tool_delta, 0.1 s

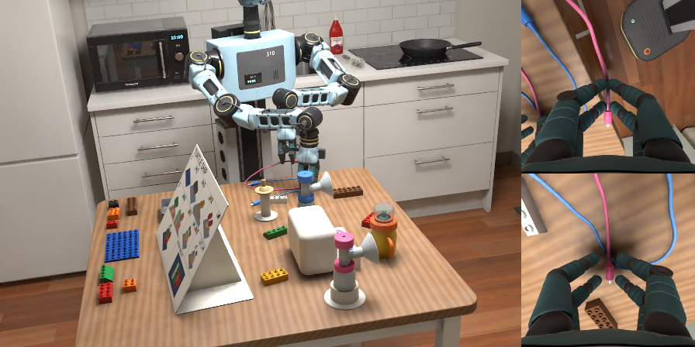R 103 849 1867, -5 100 1, 28 0 96, 21, tips 19 -19 131, 19 19 130, -19 18 130, -19 -18 130. L 43 828 2032, -1 100 0, 17 0 98, 0, tips 19 7 132, 19 -8 132, -19 -9 131, -19 9 131. Base. Camera 880, -3 40 92, 100 6 0

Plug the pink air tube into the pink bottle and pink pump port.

R500500515500500500504t500498501i500501501m500502502r500497501 L500500500500500500500t500491495i500515493m500512495r500488495 B500500500
